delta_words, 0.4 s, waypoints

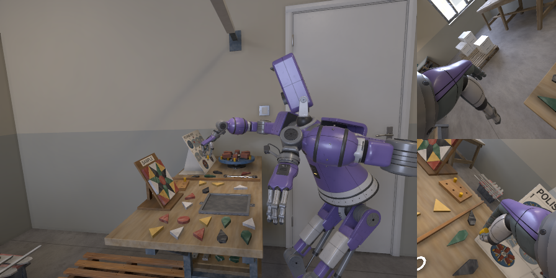R -23 346 1582, 0 100 0, -99 0 -13, 4, tips 15 32 124, 16 58 125, 7 45 62, -10 43 55. L 189 322 682, 0 100 0, 53 0 85, 96, tips 15 12 123, 21 -106 124, 4 -106 125, -13 -107 122. Base. Camera 480, -1 15 99, 100 5 0

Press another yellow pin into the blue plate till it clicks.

R right 86 up 20 away 121 cw 7 close 4t502517495i503484494m500500500r500500500 L right 0 B500500500
